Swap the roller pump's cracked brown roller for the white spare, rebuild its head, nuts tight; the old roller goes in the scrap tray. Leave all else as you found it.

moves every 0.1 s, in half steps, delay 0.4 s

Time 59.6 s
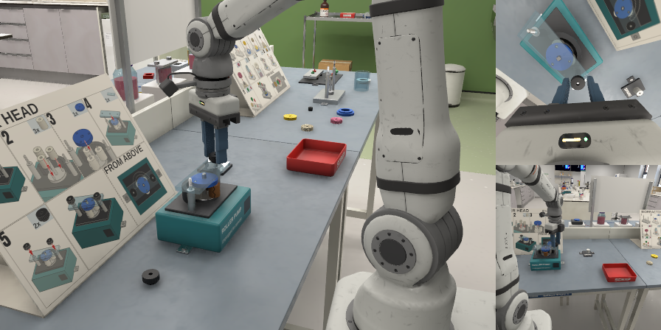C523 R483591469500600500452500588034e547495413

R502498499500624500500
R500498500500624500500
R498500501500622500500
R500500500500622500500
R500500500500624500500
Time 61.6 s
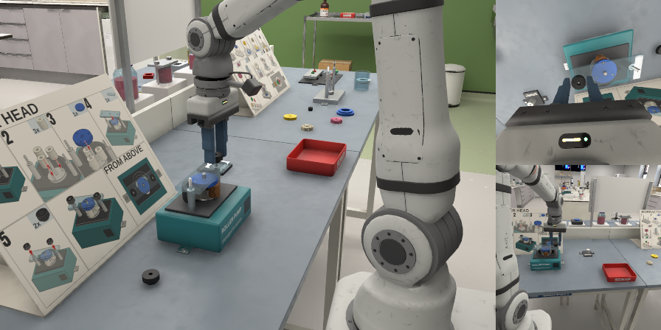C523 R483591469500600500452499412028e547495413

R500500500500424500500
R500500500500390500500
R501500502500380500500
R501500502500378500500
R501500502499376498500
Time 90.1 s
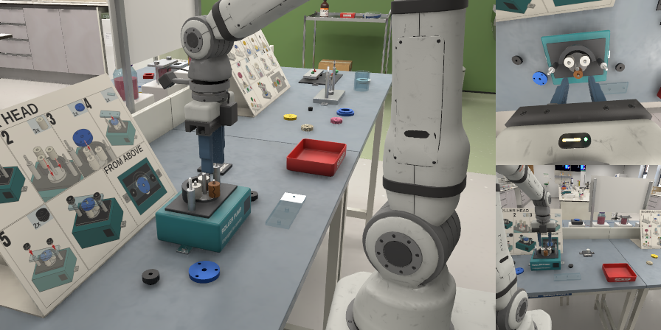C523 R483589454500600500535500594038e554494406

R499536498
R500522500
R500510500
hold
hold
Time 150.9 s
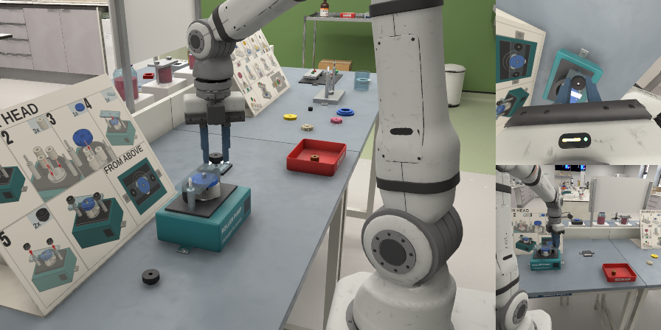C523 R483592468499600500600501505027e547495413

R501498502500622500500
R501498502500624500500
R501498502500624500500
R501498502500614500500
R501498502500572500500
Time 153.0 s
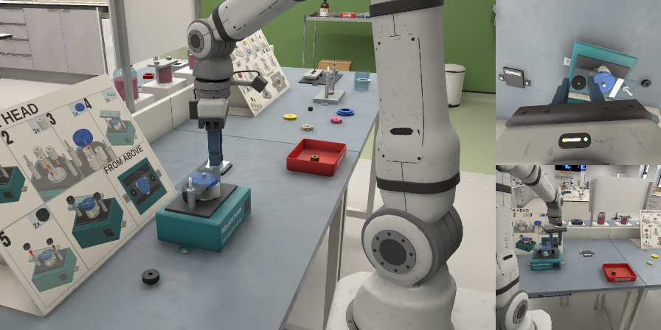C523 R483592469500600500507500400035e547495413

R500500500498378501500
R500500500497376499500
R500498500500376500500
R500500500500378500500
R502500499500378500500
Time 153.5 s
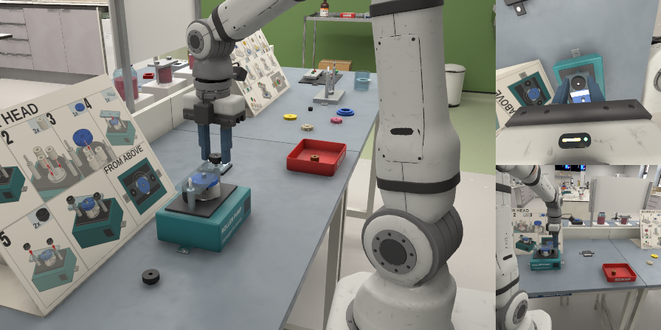C523 R483592469500600500596500474035e547495413

R500500500500378500500
R500500500500378500500
R500498500499378498500
R500498500499376498500
R500500500500376500500
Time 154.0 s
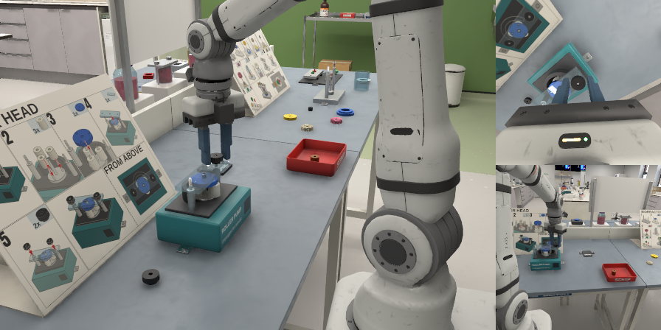C523 R484592469500600500565500576035e547495413

R500500500500378500500
R500500500500378500500
R500500500500376500500
R500500500500376500500
R500500500500378500500
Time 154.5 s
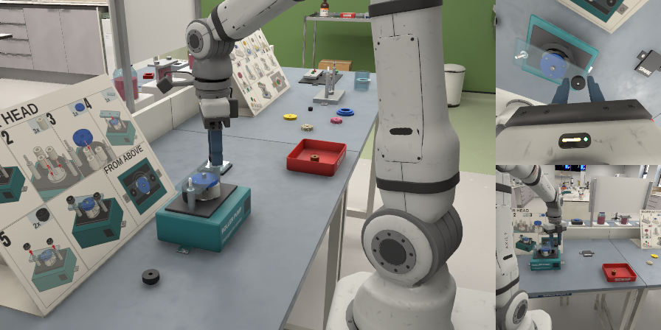C523 R484592469500600500460500592035e547495413

R500500500500378500500
R500500500500378500500
R500498500500386500465
R500498500500426500500
hold
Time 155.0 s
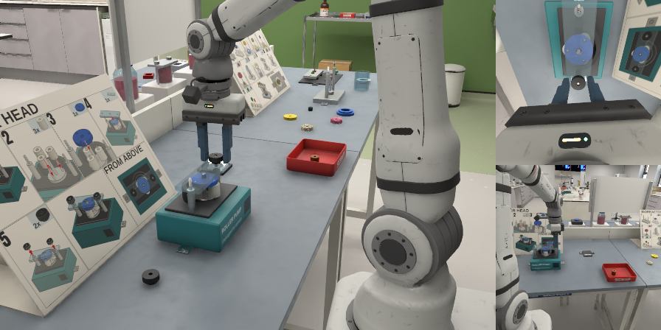C523 R483592469500600500400500504035e547495413

R500500500500496500500
hold
hold
R500500500500508500500
R500500500500550500500
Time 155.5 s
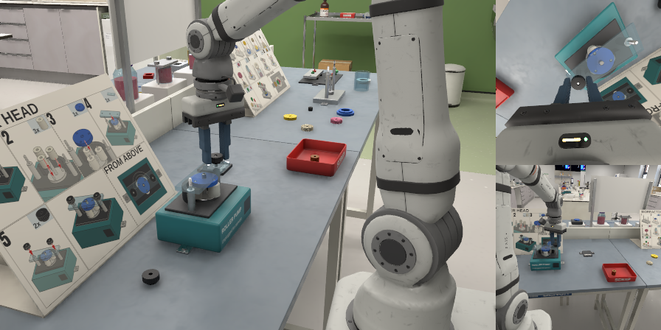C523 R483592469500600500419500442027e547495413

R500500500500596500500
R500500500500618500500
R500500500500622500500
R500500500500622500500
R500500500500622500500
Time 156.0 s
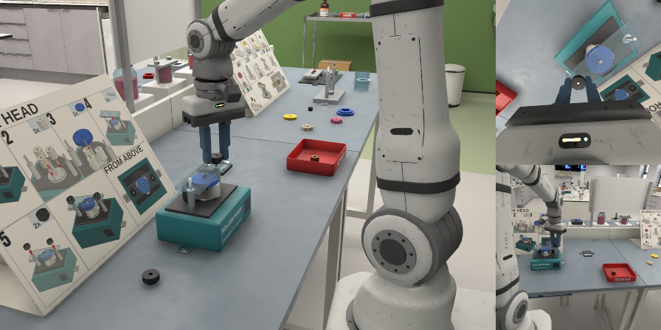C523 R483592469500600500411500454026e547495413

R500500500500622500500
R500500500500624500500
R500500500502624499500
R500500500502622499500
R500500500502622499500
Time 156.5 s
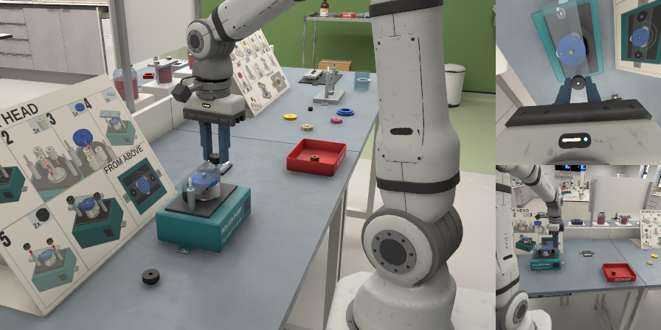C523 R484592469500600500426500567026e547495413

R500500500503622501500
R501500502503624501500
R501500502502624499500
R501500502502622499500
R501500502502622499500
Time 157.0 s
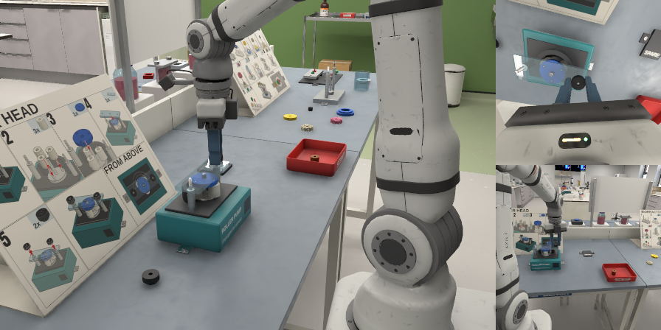C523 R484592469500600499517501599026e547495413

R501500502502622499500
R501500502502624499500
R501500502502624499500
R501500502500622500500
R501500502500622500500
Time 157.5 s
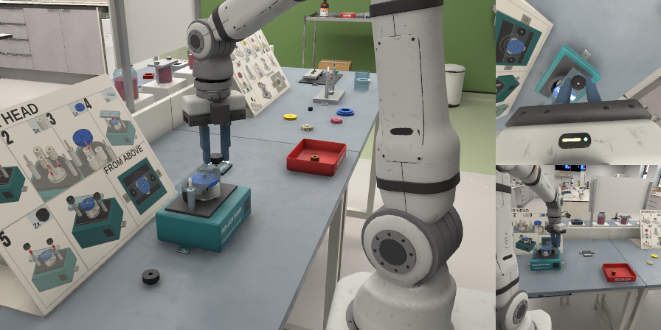C523 R484592468500600500596500528026e547495413

R501500502500622500500
R501500502502624499500
R501500502502622499500
R501500502502606499500
R501500502500588500500
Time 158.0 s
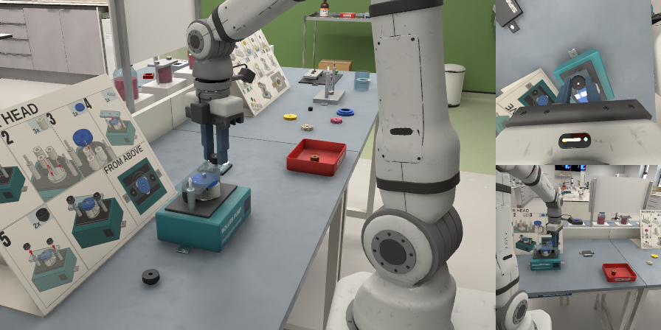C523 R483592468500600500558500419026e547495413

R500500500500570500500
R501500502500554500500
R501500502502532499500
hold
hold
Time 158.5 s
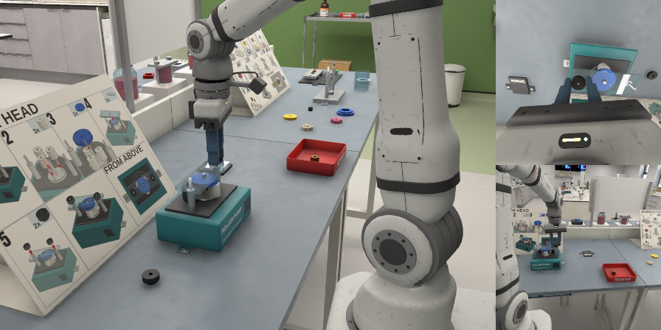C523 R484592469500600500476500403027e547495413

hold
R501500502500502500517
hold
hold
R500500500
hold
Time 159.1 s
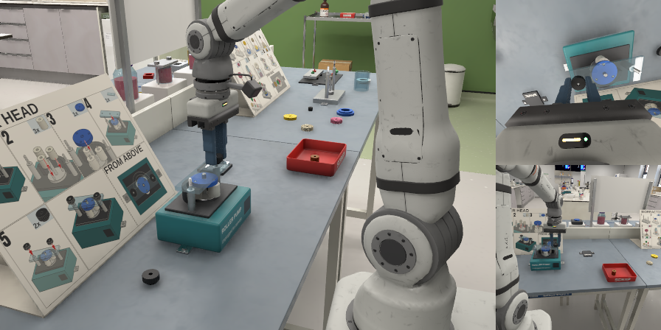C523 R484592468500600500453500412026e547495413

hold
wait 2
R500488500
R499474496500498500500
R491458482501486502500
R484450461500470500500
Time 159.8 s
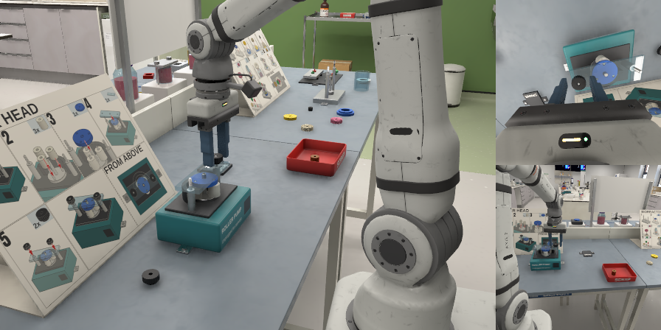C523 R484592469500600500453500412043e547495413

R473454431500450500500
R463466409500434500500
R458482396500420500500
R455498393499414498500
R455518395497408499500
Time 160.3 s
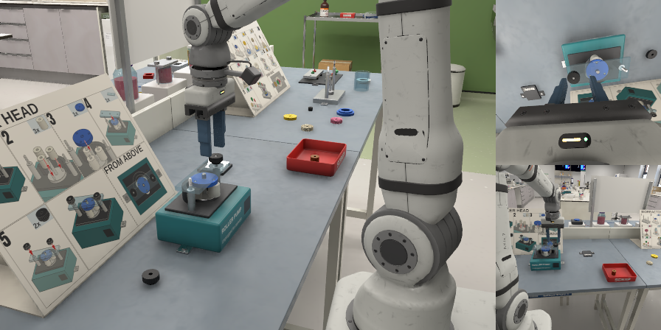C523 R482584465500600500462500407043e550494410

R456536397498406501500
R461552404498406501500
R465568410498408501500
R468582422497412499500
R474590435497420499500
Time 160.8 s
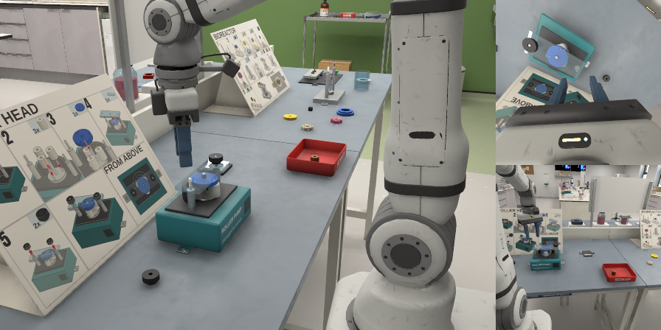C523 R471581439500600501533501405043e552494405

R480588452498436501500
R488576466498452501500
R493556481498468501500
R496534489498482501500
R501516496
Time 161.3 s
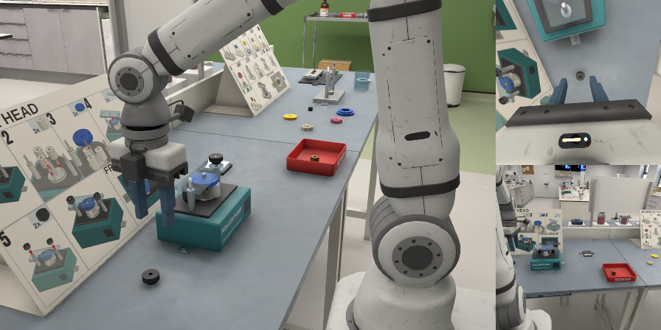C523 R462601416501600500593500464043e539496405

hold
hold
hold
R500510500
R500522500
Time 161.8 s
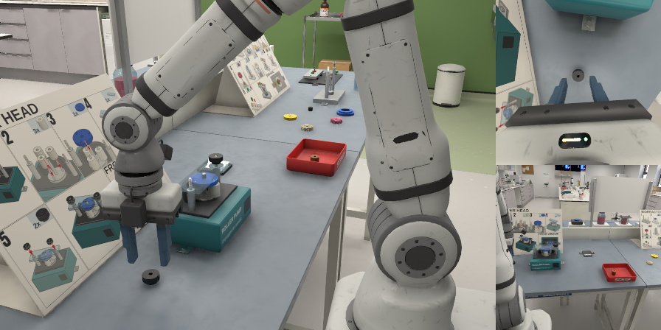C523 R460612412500600500599500483043e533497405

R500534500
R500540500
R500530500
R500516500
R500504500
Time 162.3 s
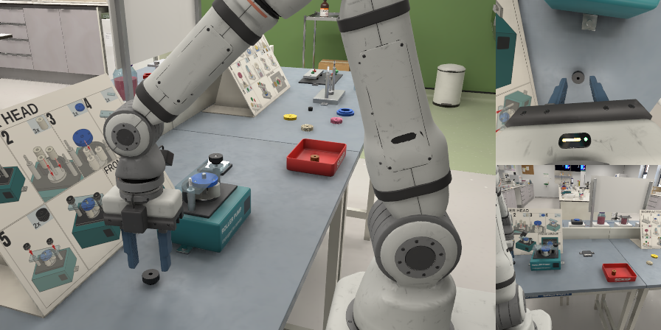C523 R460615412500600500599500483043e532497405

hold
R500500500500500500460
R500500500500500500460
R500500500500500500460
hold
R500500500500500500466
hold
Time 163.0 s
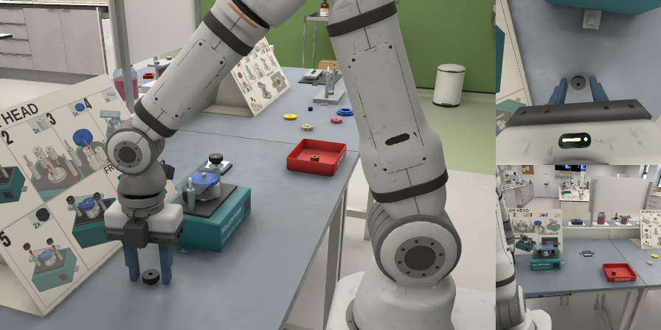C523 R460621412500600500599500483043e528499405

hold
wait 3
R500490500500498500500
R500476500500492500500
R501456502500472500500
R503438508500448500500
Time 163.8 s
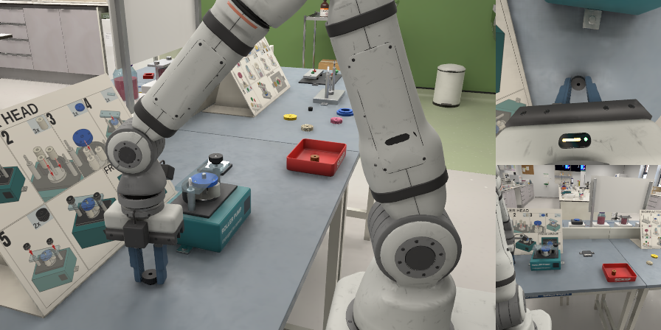C523 R460621412500600500599500483027e528499405

R507424514500424500500
R511418524500406500500
R514424531500396500500
R516432539502394499500
R521440546501394497500
